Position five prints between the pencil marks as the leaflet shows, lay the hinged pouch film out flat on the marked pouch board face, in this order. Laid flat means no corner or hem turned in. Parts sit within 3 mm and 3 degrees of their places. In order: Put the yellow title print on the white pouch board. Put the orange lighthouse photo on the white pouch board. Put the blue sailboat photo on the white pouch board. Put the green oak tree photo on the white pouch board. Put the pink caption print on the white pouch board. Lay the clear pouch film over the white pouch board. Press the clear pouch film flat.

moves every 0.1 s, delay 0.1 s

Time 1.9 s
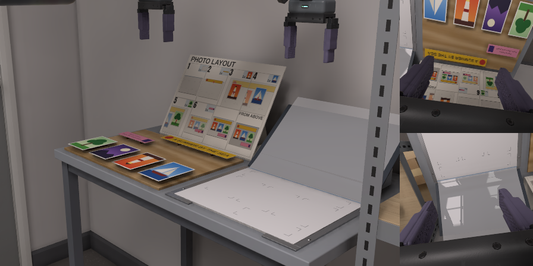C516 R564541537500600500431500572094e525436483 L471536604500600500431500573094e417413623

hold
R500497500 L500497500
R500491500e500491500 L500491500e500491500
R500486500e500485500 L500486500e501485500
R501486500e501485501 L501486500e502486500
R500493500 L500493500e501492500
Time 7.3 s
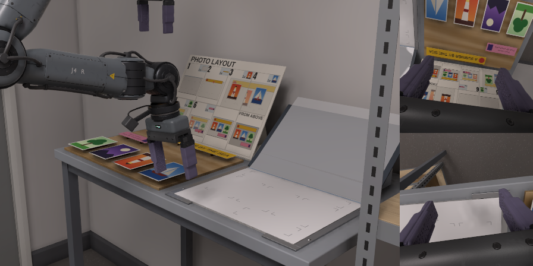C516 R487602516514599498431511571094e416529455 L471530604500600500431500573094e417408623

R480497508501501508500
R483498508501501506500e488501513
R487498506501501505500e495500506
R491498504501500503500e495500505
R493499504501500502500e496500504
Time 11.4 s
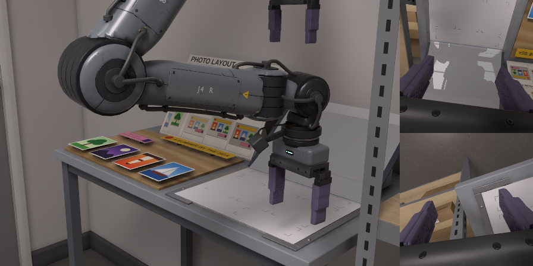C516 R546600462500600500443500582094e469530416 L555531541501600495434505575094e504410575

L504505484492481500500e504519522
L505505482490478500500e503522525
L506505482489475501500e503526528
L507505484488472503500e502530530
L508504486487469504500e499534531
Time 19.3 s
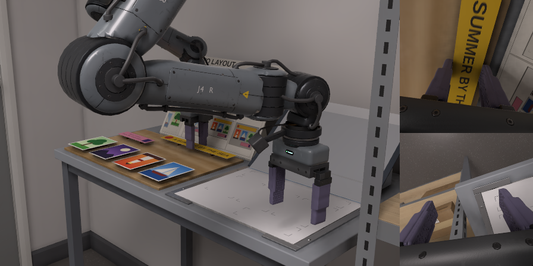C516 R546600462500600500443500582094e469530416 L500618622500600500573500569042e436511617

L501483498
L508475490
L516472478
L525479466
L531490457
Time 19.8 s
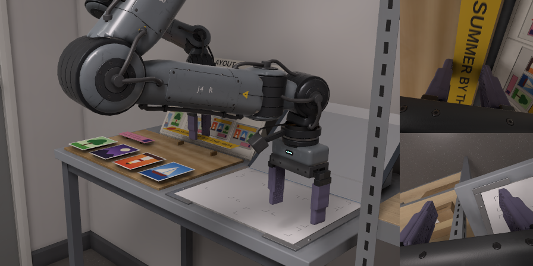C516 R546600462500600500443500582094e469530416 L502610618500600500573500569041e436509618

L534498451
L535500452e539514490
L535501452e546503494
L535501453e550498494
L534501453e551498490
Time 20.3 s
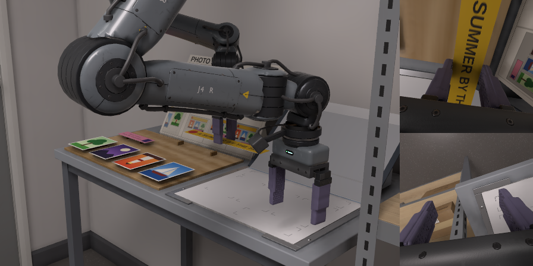C516 R546600462500600500443500582094e470530416 L522606592500600500573500568041e455515614

L533500453e549499484
L533500453e548500479
L533501454e547499476
L530501458e540500474
L526500464
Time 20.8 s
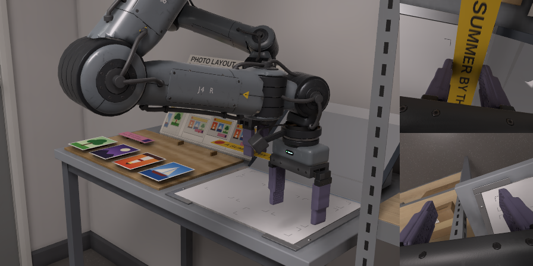C516 R546600462500600500443500582094e470530416 L541607566500600500573500568041e483515605

L521500471
L516500477
L511500484
L507500490
L504500495
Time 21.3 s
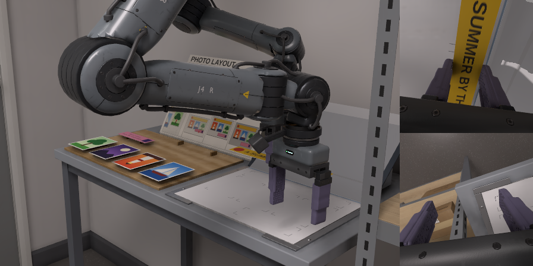C516 R546600461500600500443500582094e470530416 L552607551500600500573500568041e496516593

hold
L500500500
hold
hold
hold
L503503498
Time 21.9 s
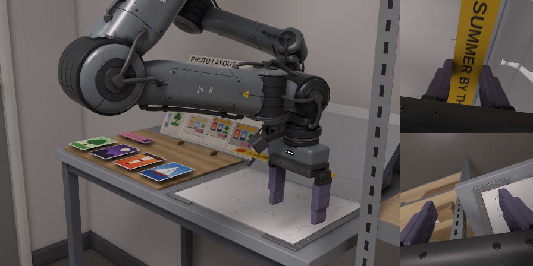C516 R546600462500600500443500582094e469530416 L553607550500600500573500568041e497516592

L507506495
L511510492
L513514492
L513516492
L510516493
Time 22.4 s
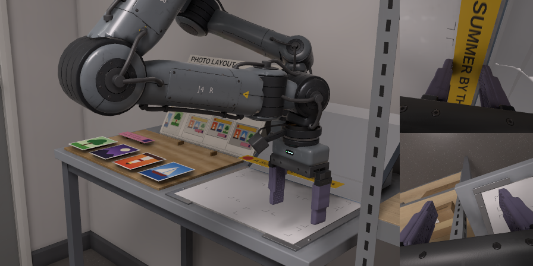C516 R546600462500600500443500582094e470530416 L558612547500600500573500568041e500517586

L506515496
L503514498
L502512499
L501510500
L500507500
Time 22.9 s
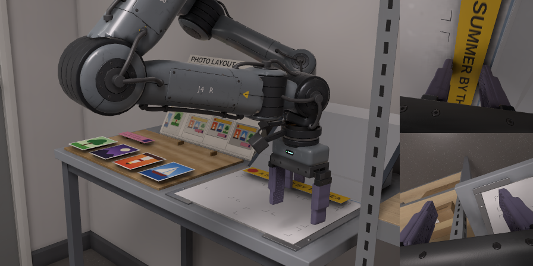C516 R546600462500600500443500582094e470530416 L561620545500600500573500569041e503519580

L499504500500500499506
L500502500
L500501501
hold
hold
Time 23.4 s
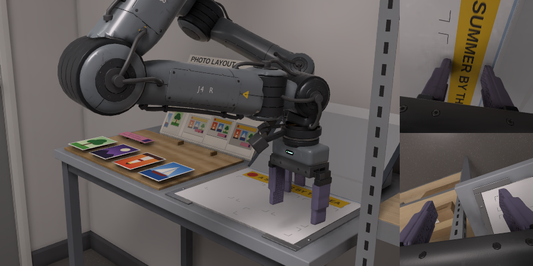C516 R546600462500600500443500582094e469530416 L560622545501600500573500568047e502520579

L500500500
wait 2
L500493500
L499483500500498500540
L493472504500492500540
L482466508500486501540
L467472514500481501540e480493535
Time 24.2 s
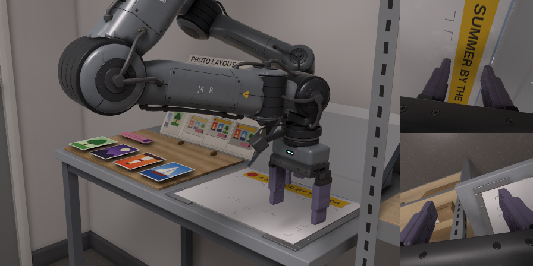C516 R546600461500600500443500582094e469530416 L559614545501600500569500572047e501519583

L454483518500478500536e476485544
L446493521500478501500e472483544
L444499522500478501500e463492537
L444501522499477501500e455499532
L444502521499477501500
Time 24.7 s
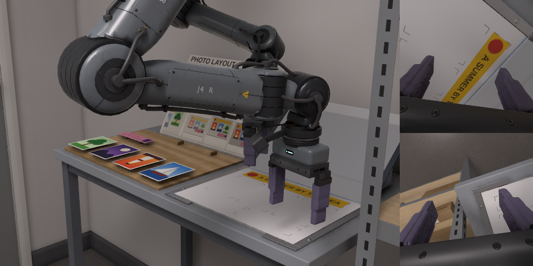C516 R546600462500600500443500582094e469530417 L535606555501600501536499593094e485513604

L446501522500478500500
L446501521500478500500
L446501521500478501500
L446501521500478501500
L446501522500478500500
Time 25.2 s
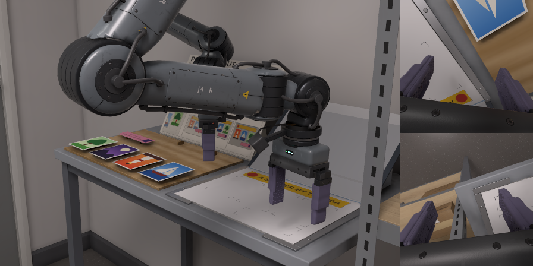C516 R546600462500600500443500582094e469530417 L505606566500600500493500600094e456512617

L446500521500478500500
L447500521500478500500
L449501521499479500500
L453501519499481500500
L459500517500483500500
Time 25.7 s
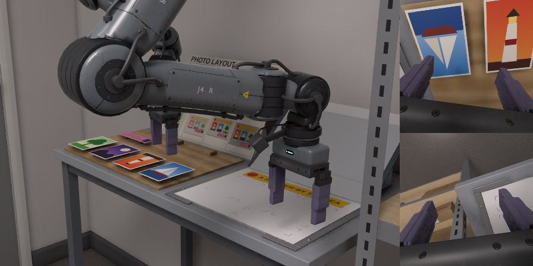C516 R546600462500600500443500582094e469530417 L475606578500600500452500588094e424499621

L467500513500486500500
L474500510500490500500
L483500507500493500500
L489500504500495500500
L495500502
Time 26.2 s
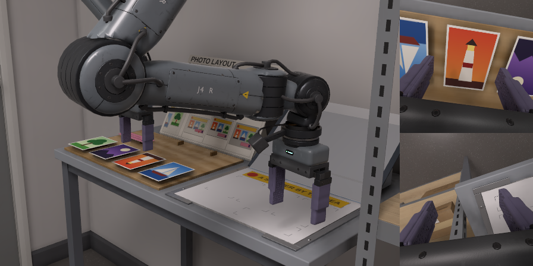C516 R546600462500600500443500582094e469530416 L458606584500600500434500575094e410487620

hold
hold
hold
L502504502
L505509503
L506513504
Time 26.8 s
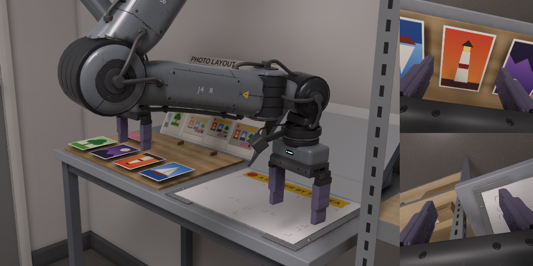C516 R546600462500600500443500582094e470530416 L457607585500600500431500573094e409487620

L506515504
L504516503
L503514501
L501512500
L500509500
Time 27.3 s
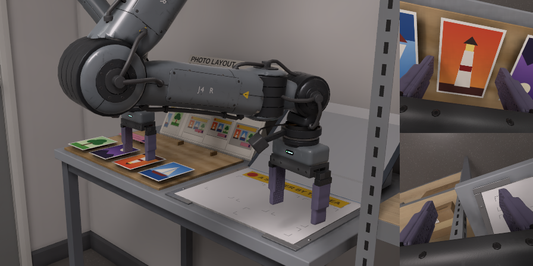C516 R546600462500600500443500582094e470530416 L459615587500600500431500573094e413493619

L500507501
L500504501
L500502500
hold
hold
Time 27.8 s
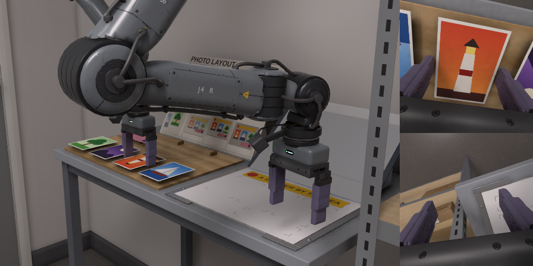C516 R546600462500600500443500582094e470530416 L459618587500600500431500573094e414495619

L500500500500500500497
hold
hold
L500500500500500500497
hold
hold
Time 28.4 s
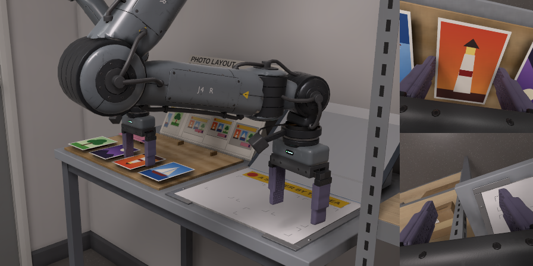C516 R546600462500600500443500582094e469530416 L459618587500600500431500573089e414495619

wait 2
L500492500
L501484499500502500500
L503481499500511500500
L507482497500520500500
L513485494500526500500
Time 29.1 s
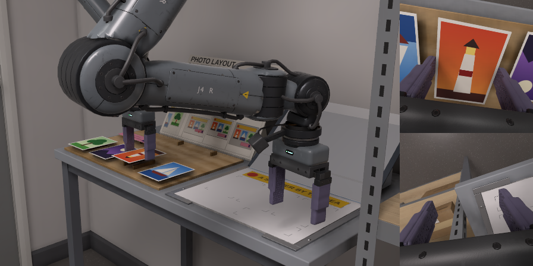C516 R546600462500600500443500582094e469530416 L460613587500600500437500578089e412492620

L517488491500530500500e512503504
L520491490500531500500e517507504
L521495490500530500500e519510503
L521498489500530500500
L521499489500530500500
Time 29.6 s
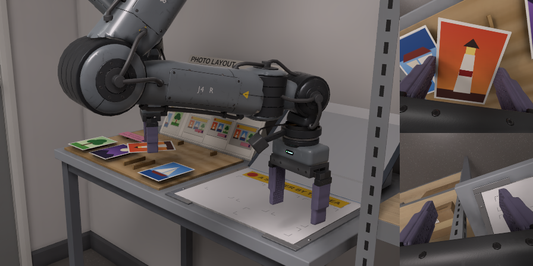C516 R546600462500600500443500582094e470530416 L468607583500600500481500598089e419494621

L521501489500530500500
L521501490500530500500
L522501489500530500500
L522501489500530500500
L522502489500530500500
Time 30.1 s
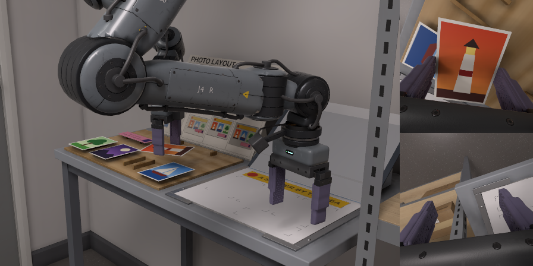C516 R546600462500600500443500582094e470530416 L481607576500600500545500589089e431501622

L521501489500530500500e529508499
L521501490500531500500
L522501490500531500500
L521502489500530501500
L521501489500530500500
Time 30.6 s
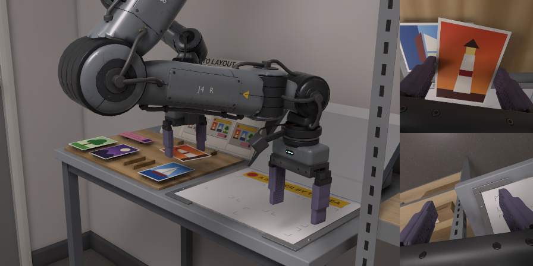C516 R546600462500600500443500582094e470530416 L493608571500600500587500549089e446506621

L522501489500530500500
L521501489500530500500
L522501489500530500500e529501494
L521501489500530500500e530499493
L522501490500530499500
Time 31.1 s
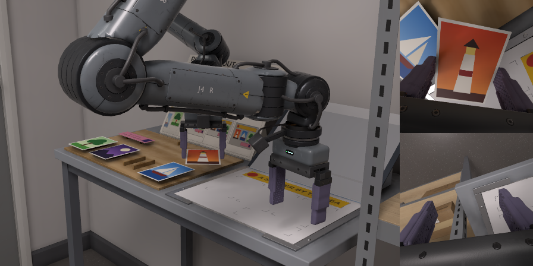C516 R546600462500600500443500582094e470530416 L504608565500600500600500498089e462509618

L521501490500530500500
L519501490500527500500
L518501491500524500500
L514501493500520500500
L511500494500516500500
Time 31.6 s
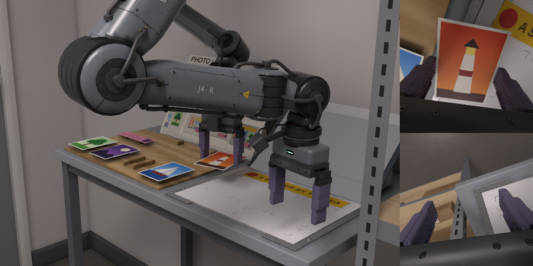C516 R546600462500600500443500582094e470530416 L517609559500600500582500442089e476508613

L507500496500511499500
L505500498500507499500
hold
L501500499
hold
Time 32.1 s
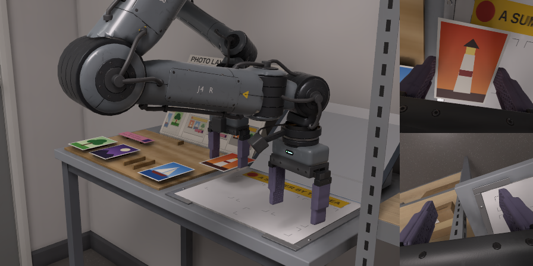C516 R546600462500600500443500582094e469530416 L521609558500600500569500428089e480508611

hold
L502503495
L504506489
L506510483
L507513480500501501500
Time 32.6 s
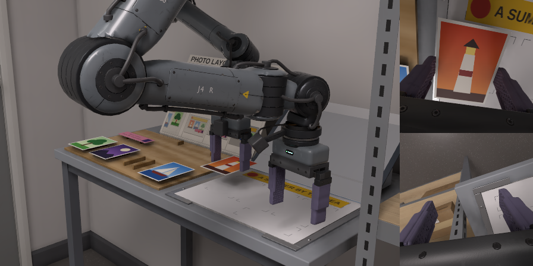C516 R546600462500600500443500582094e469530416 L522611554500600500569500428089e482509610

L507515483
L505516488500500500500
L502515495
L500513499
L500509500
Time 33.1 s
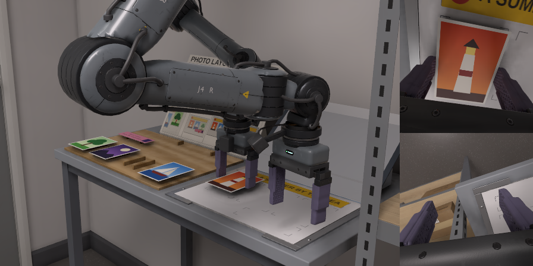C516 R546600462500600500443500582094e470530416 L525619547499600500569500427089e487515602

L500506499500500500505
L500503500
L500501500
hold
hold
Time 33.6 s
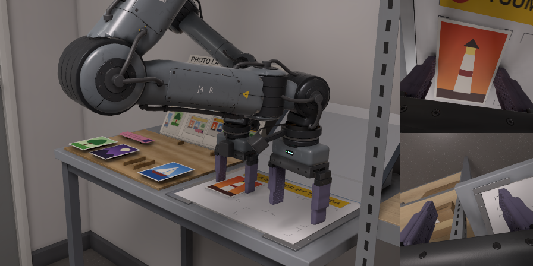C516 R546600462500600500443500582094e469530416 L524622548499600500569501427093e486516601

hold
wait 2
L500493500
L499483501e502491507
L493472505e498485515
L483466509
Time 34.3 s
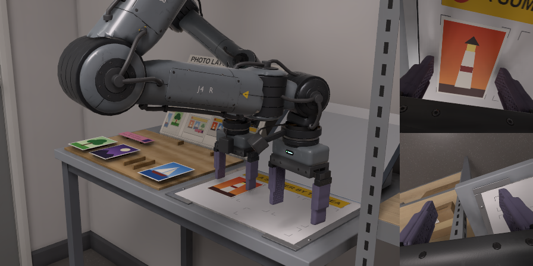C516 R546600461500600500443500582094e469530416 L524619547500600500569500427094e487514602

L468472516500500500500
L456484523
L450494526
L450499525
L455501522
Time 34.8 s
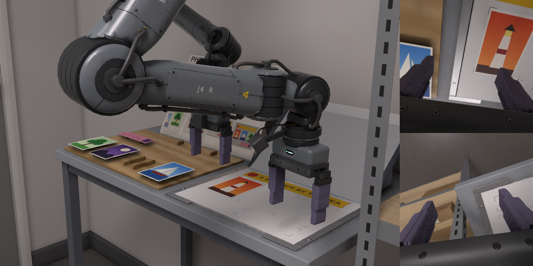C516 R546600462500600500443500582094e469530417 L506606557500600500569500427094e471507616

L461501520
L468501517
L474500513e472488509
L483500509
L490500505
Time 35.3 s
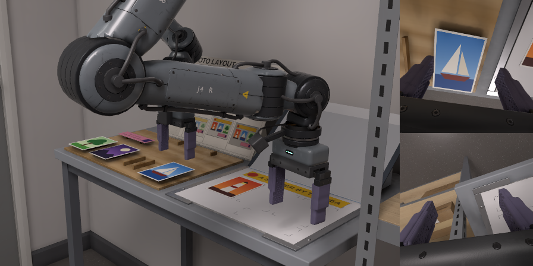C516 R546600462500600500443500582094e469530417 L485606567500600500569500427094e449501623

L495501502
hold
hold
L500500500
hold
L498503498
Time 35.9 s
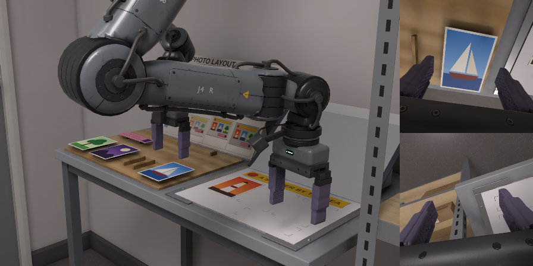C516 R546600462500600500443500582094e469530416 L483607568500600500569500427094e446499624

L496508496
L494513494
L494515494
L496515496
L498514498
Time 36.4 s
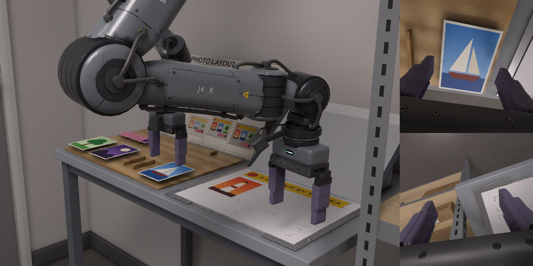C516 R546600462500600500443500582094e470530416 L480612566500600500569500427094e446502623

L499512499
L500510499
L500507500
L500504500
hold
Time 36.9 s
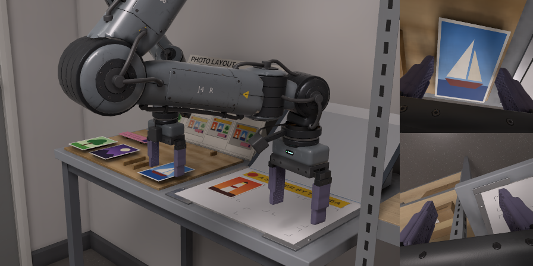C516 R546600462500600500443500582094e470530416 L480618565500600500569500427094e447505621

hold
L500500500500500500497
L500501500500500500496
hold
hold
L500500500500500499497
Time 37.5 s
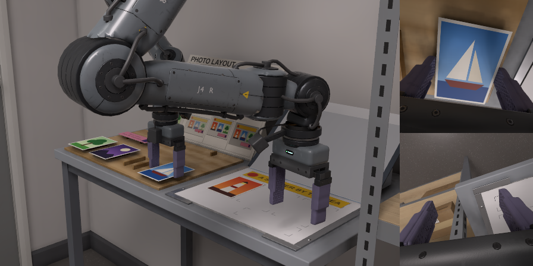C516 R546600462500600500443500582094e469530416 L480618565500600500569500427090e447506621

hold
hold
hold
L500492500
L503483499
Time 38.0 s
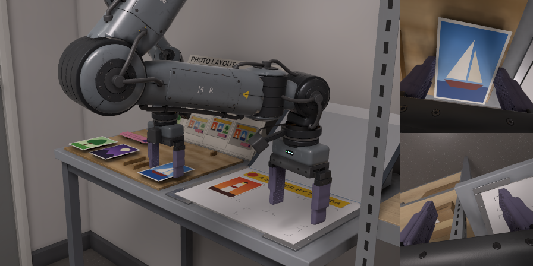C516 R546600462500600500443500582094e469530416 L480618565500600500569500427089e446506621

L514475495
L526473488e530498499
L540482480
L550493476500500501500
L554500474
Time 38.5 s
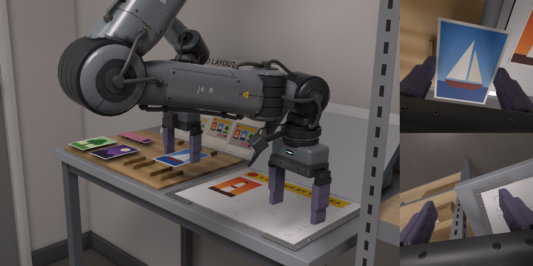C516 R546600462500600500443500582094e470530416 L493607559501600500569499427089e457505621

L554502474
L552503474
L551503475
L547503477
L541502480
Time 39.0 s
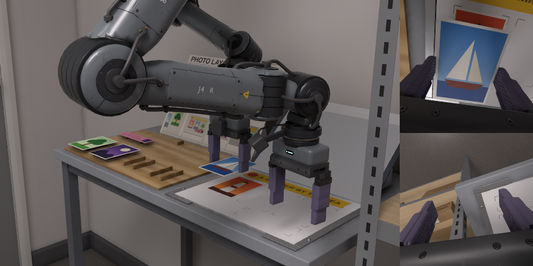C516 R546600461500600500443500582094e470530416 L523608545500600500569500427089e485512606

L533501484
L526501487
L518501492
L512501495
hold
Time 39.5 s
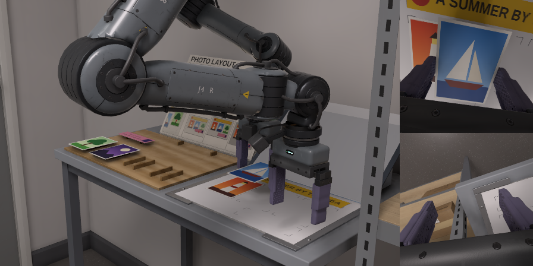C516 R546600461500600500443500582094e470530416 L538609538500600500569500427089e497513595

L502500499
hold
L500500500
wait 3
L499500501
hold
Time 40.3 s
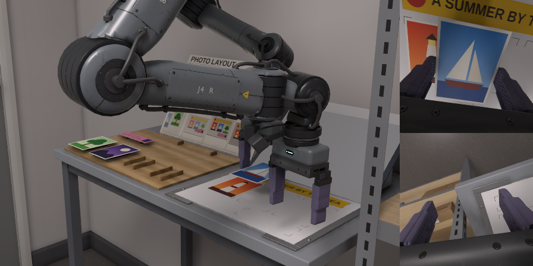C516 R546600462500600500443500582094e469530416 L539609538500600500569500427089e498513594

hold
hold
L502503494
L505506488e508501489
L507510483
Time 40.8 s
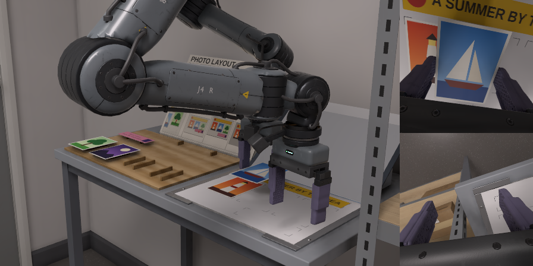C516 R546600462500600500443500582094e469530416 L539610538500600500569500427089e498513593

L508513481
L506515483
L505515488
L503515495
L501513498
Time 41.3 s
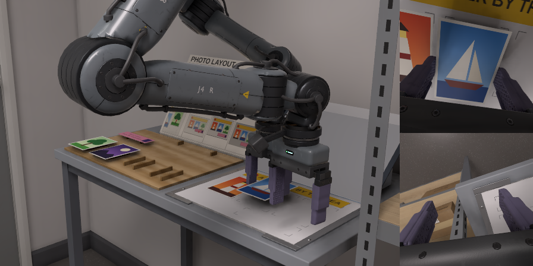C516 R546600461500600500443500582094e470530416 L542616529500600500569500427089e503516583

L500509500
L500506500500500500505
hold
L500501500
hold
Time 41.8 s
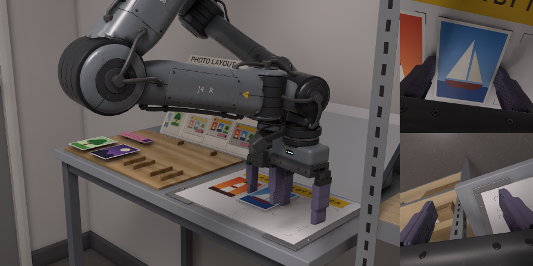C516 R546600462500600500443500582094e469530416 L543622528500600500569500427089e503518581

hold
hold
L500492500
L498481501
L492470508
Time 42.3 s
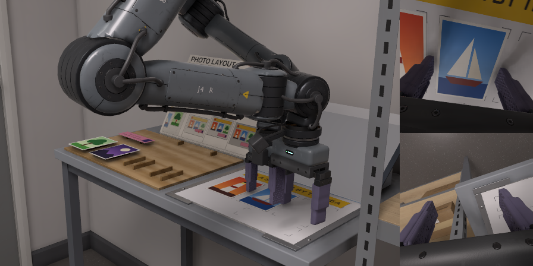C516 R546600461500600500443500582094e469530416 L543620528500600500569500427094e503518582

L483464517
L470472528
L459486536
L453495540
L453499541
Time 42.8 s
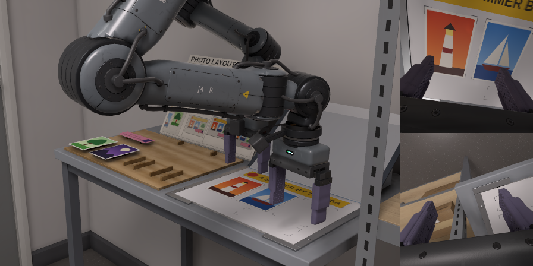C516 R546600462500600500443500582094e469530417 L530606539500600500569500427094e494512599

L453501541e453487538
L453501541e450484535
L454501541e446483531
L454501541e443481527
L454500540
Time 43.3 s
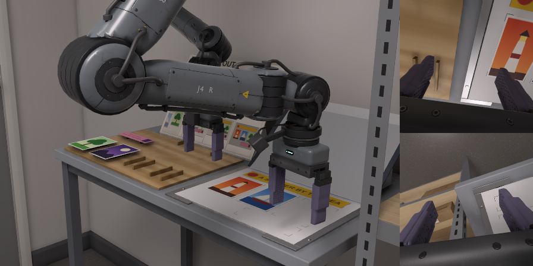C516 R546600462500600500443500582094e469530417 L501606564500600500569500427094e466505618

L454500540
L454501541
L454501541
L454500540
L454500540
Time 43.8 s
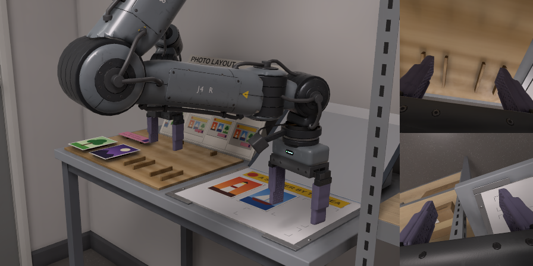C516 R546600462500600500443500582094e469530417 L476606586500600500569500427094e432492626

L454500541
L454500541
L454501541
L454501540
L454500540
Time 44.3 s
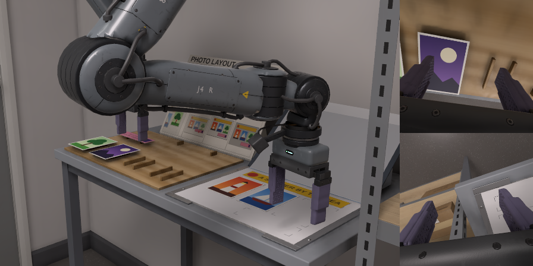C516 R546600462500600500443500582094e469530417 L450606609500600500569500427094e407477621

L455500540
L459500537500501500500
L464500532
L471500526
L476500521
